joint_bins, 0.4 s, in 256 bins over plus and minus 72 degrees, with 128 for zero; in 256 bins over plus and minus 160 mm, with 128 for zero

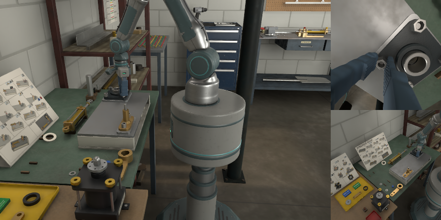R joints 16 24 127 1 29 135, 432 -116 929, 0 1 -100, 47 -88 0, 18. Torso joints 207. Base. Camera 69 1198 1441, 10 -91 -41, -99 -11 0

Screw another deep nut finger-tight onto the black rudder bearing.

129 127 130 127 127 173 79 128 128 128 128
